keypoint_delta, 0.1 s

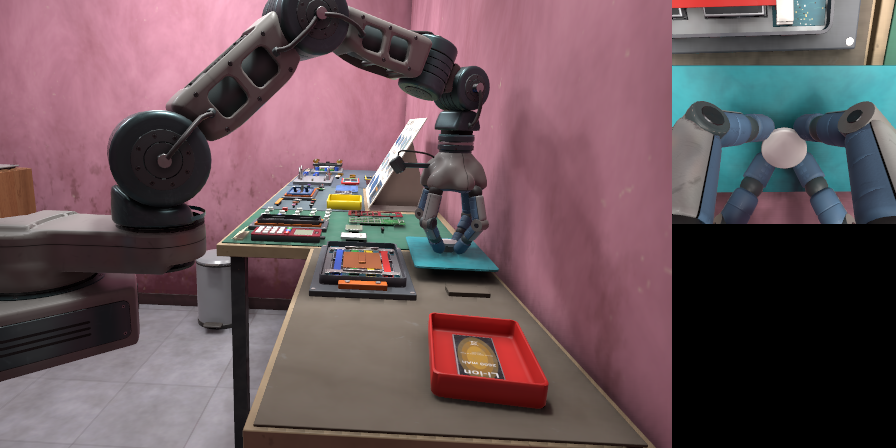R 204 200 788, 0 100 0, 76 0 66, 30, tips 0 -25 156, 25 0 156, 0 24 156, -24 0 156. Base. Camera 240, 1 21 98, 100 -3 0

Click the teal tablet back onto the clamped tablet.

R484469495510500508488500489t500531480i454500466m500455466r544500467 B500500500
